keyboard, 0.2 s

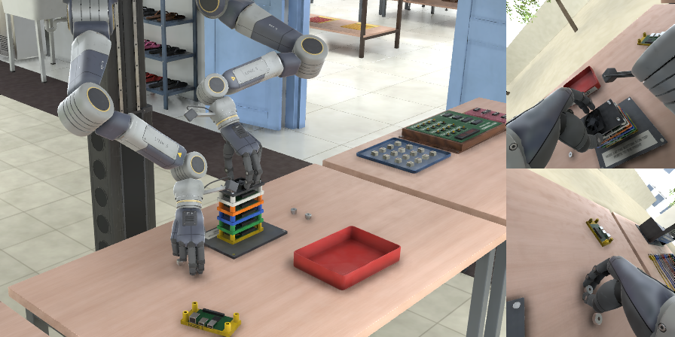R -122 872 1569, 0 100 0, 6 0 -100, 8, tips 14 34 124, 24 56 124, 6 59 126, -10 42 56, -22 42 51. L -23 725 1757, 0 100 0, -73 0 68, 48, tips 15 -15 124, 24 -78 125, 7 -78 125, -10 -40 66, -21 -39 59. Base. Camera 1686, 0 37 93, 100 -1 0

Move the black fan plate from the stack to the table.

R> x8 L> d1 f2
